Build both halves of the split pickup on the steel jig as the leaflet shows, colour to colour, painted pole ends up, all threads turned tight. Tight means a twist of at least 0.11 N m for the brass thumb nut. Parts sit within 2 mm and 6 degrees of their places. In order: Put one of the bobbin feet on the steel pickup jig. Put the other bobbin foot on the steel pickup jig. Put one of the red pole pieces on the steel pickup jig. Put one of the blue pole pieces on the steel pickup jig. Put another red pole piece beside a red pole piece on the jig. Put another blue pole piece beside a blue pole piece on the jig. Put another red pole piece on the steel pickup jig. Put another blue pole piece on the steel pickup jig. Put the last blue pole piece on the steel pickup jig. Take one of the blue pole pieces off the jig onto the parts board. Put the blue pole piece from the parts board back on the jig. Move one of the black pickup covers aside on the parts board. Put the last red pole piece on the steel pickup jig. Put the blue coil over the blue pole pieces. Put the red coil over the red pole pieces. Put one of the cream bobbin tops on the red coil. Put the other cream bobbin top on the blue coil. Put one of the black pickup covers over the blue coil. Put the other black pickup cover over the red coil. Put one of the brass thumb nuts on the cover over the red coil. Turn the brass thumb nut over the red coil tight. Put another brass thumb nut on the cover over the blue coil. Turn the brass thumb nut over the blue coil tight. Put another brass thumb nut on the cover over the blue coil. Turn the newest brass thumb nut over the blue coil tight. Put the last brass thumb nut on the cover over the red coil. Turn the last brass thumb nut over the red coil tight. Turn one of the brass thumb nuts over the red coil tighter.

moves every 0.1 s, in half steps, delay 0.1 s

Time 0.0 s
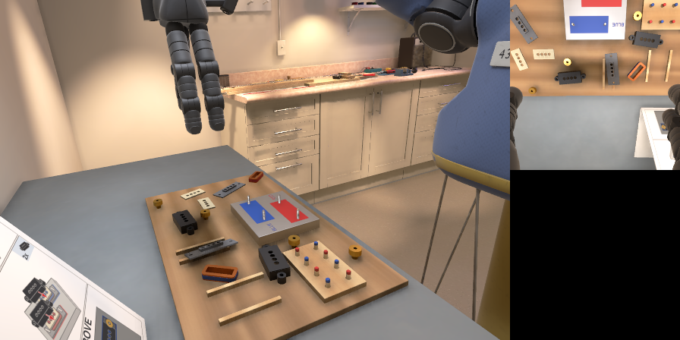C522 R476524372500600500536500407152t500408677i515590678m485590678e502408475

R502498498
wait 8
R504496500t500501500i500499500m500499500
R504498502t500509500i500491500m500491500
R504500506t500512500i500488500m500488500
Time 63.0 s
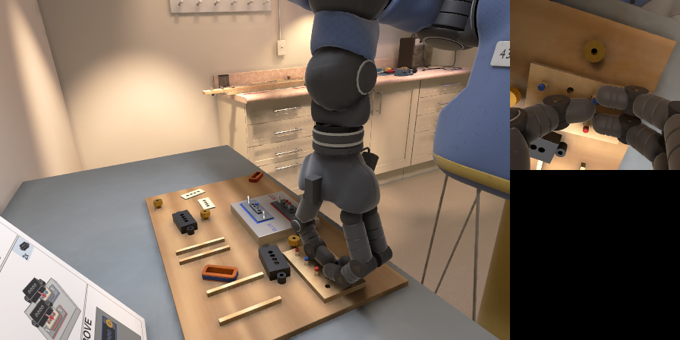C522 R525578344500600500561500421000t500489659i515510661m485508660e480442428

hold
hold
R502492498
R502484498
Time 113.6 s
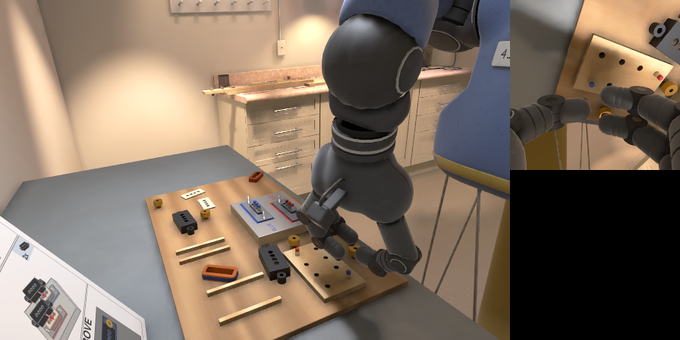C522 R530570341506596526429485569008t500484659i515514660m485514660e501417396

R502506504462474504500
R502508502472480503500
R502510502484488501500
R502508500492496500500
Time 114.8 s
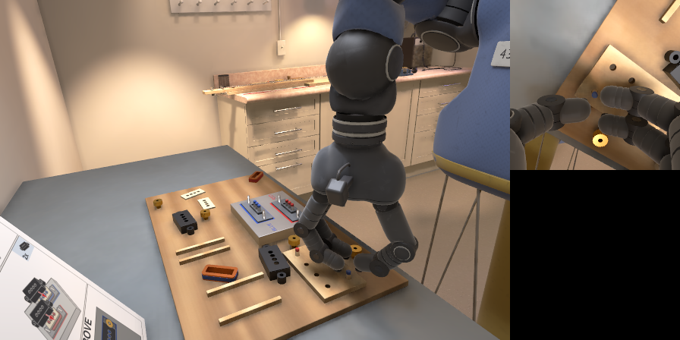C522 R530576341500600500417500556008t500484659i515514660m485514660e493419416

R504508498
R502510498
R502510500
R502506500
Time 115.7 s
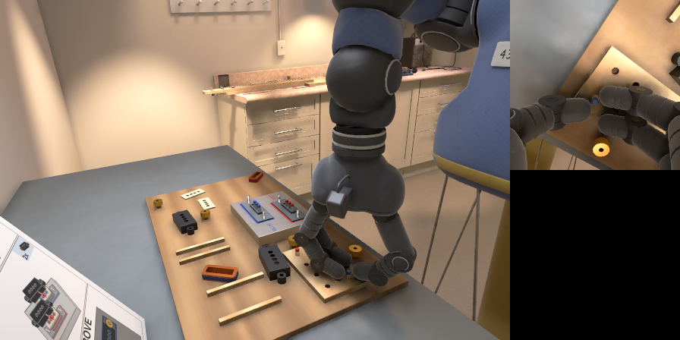C522 R530579341500600500417500555003t500487659i515512660m485513660e493421414

Rt500504500i500496500m500496500
Rt500499499i500499499m500501500
Rt500500499i500498499m500500499
Rm500501500
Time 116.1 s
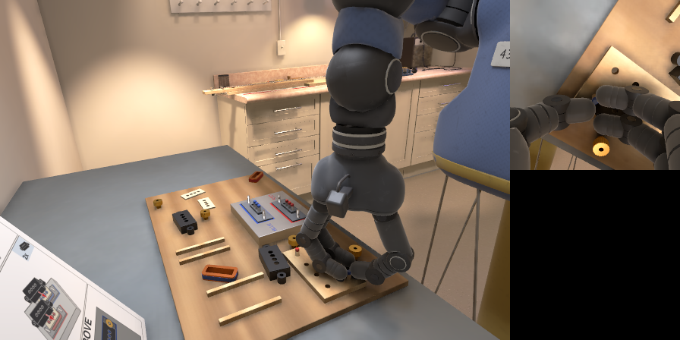C522 R530579341500600500417500555000t500488659i515510660m485510660e493421414

Rt500502499i500498499m500499500
hold
hold
R502492500
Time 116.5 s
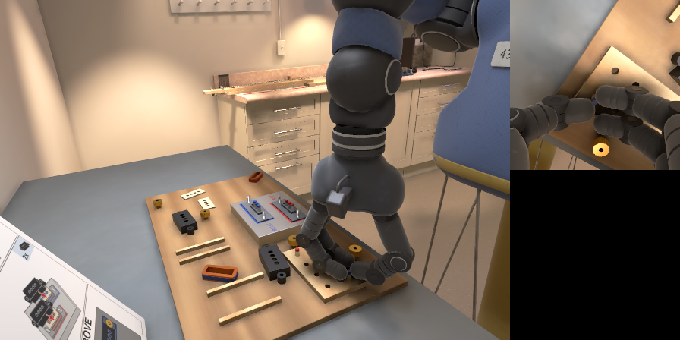C522 R530579341500600500417500555000t500488658i515510660m485510659e493421414

R502484500
R502476498
R502470500
R498460504
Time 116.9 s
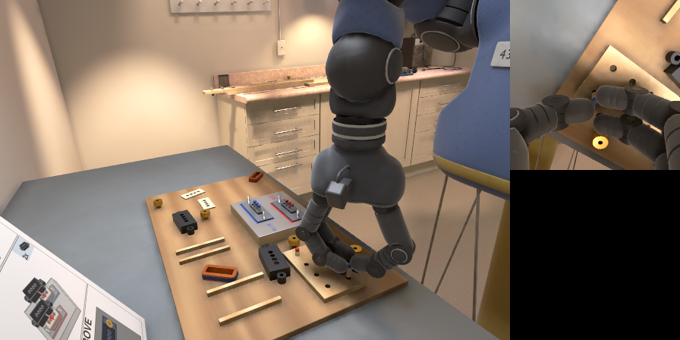C522 R530575341500600500417500555000t500488658i515510660m485509659e493419416

R493452514
R476446537e511464571
R459446562500498500500e512464599
R446454582e507476618
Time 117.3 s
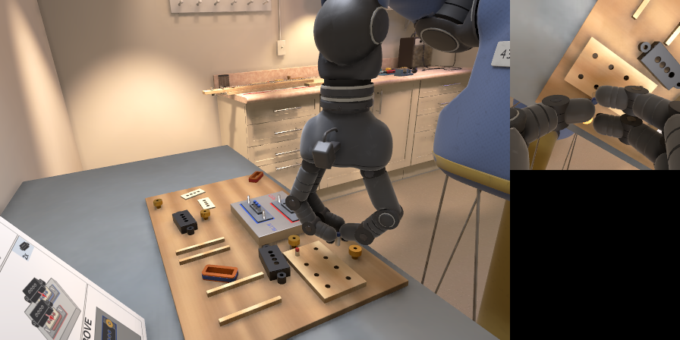C522 R526565347500600500417500555000t500488658i515510660m485509659e496412426

R440468593e504490624
R436484597502498500500e505502622
R434494597e505510616
R436504595502498500500e503520608
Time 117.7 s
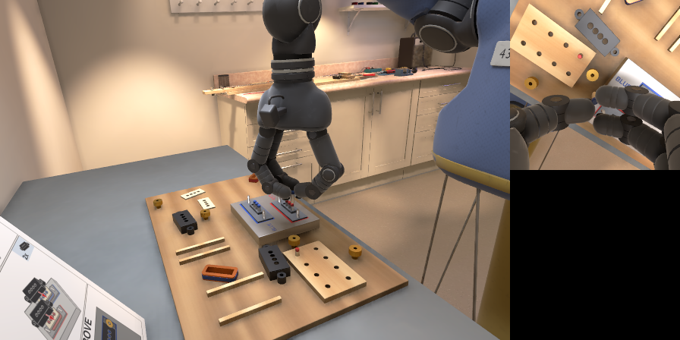C522 R512559368500600499416501554000t500488658i515510660m485509659e498409453

R440514589502498500500e499530600
R451528574e484560589
R461534558502498502500e470584581
R476536537e465586556
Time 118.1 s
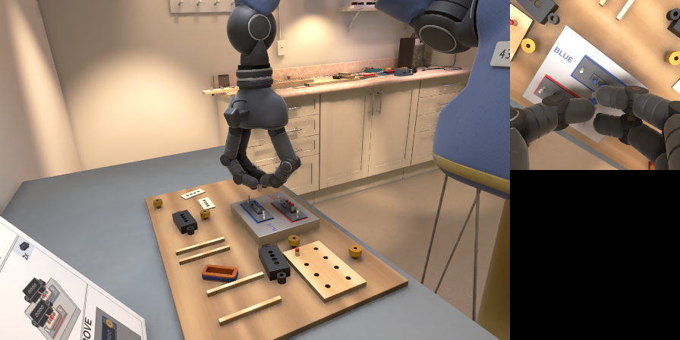C522 R498565388501600499415501553000t500488658i515510660m485509659e495421481

R489532518e469574531
R498522504e477556515
R502510498e486538509
R504502498e494520506
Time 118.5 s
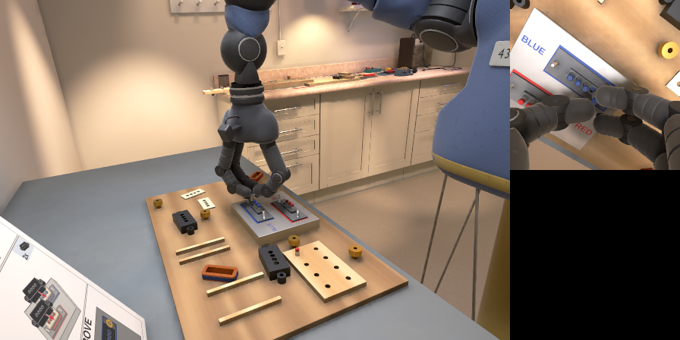C522 R496570390500600500415500552000t500488658i515510660m485509659e490433486

Re498510504
R502498498
hold
hold
hold
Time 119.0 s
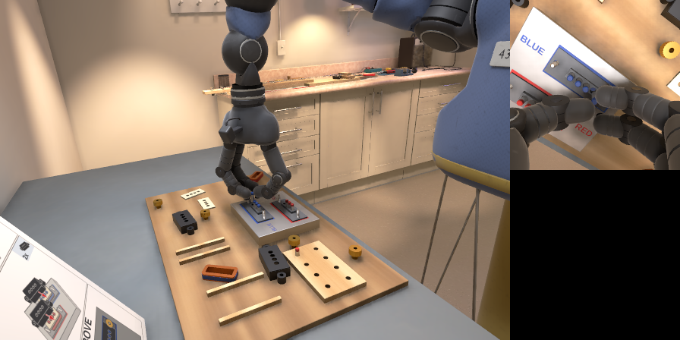C522 R497571390500600500415500552000t500488658i515510660m485509659e490434486

R504496496e496514506
Re494522508
R502498496
R502498498
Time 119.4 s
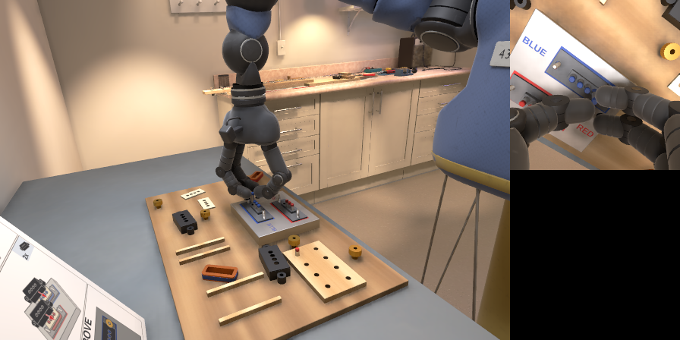C522 R497571390500600500415500552000t500488658i515510660m485509659e489436486

hold
hold
hold
R502500498
hold
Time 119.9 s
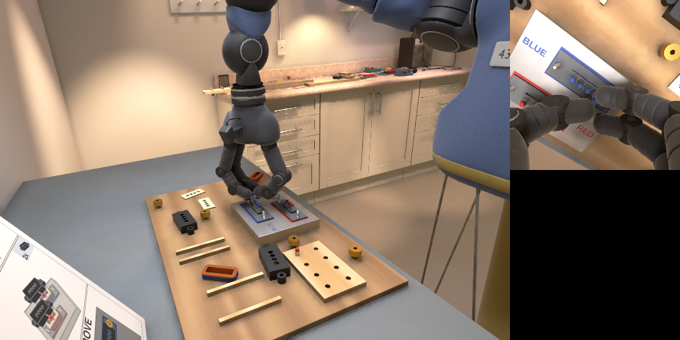C522 R497571390500600500415500552000t500488658i515510660m485509659e489436486

R504500498
R504502498
hold
R502502500
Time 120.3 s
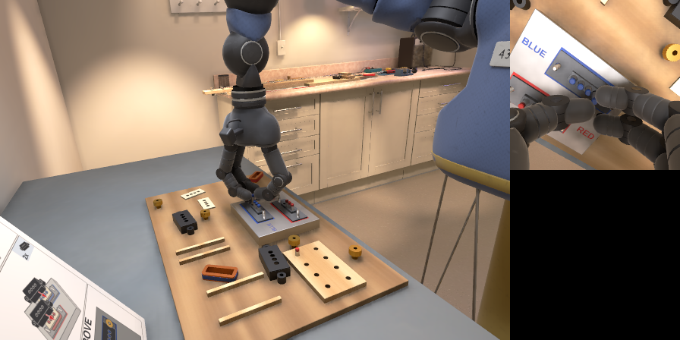C522 R497571390500600500415500552000t500488658i515510660m485509659e489436486

R502502500
hold
R502498498
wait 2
Rt500501500i500499500
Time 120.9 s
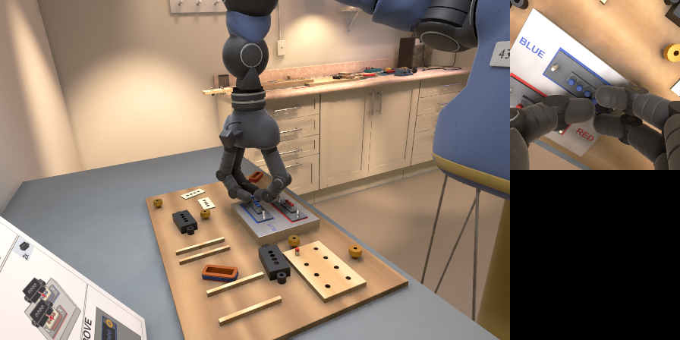C522 R497572390500600500415500552000t500488658i515510660m485509659e489437486

Rt500501500i500499500
Rt500498500i500502500m500502500
Rt500497500i500503500m500503500
Rt500496500i500504500m500504500
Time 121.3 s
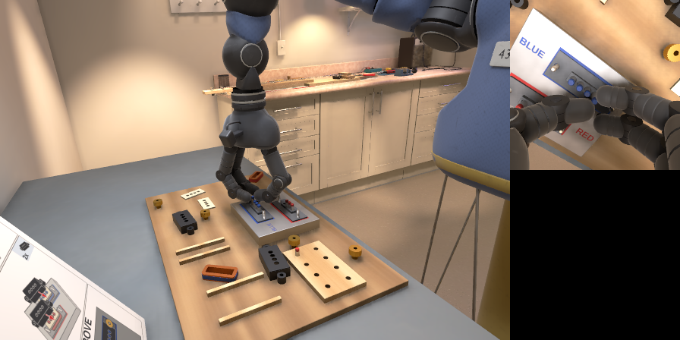C522 R497572390500600500415500552000t500487659i515511661m485510659e489437486

hold
hold
Rm500501501
R502494498
R502490498
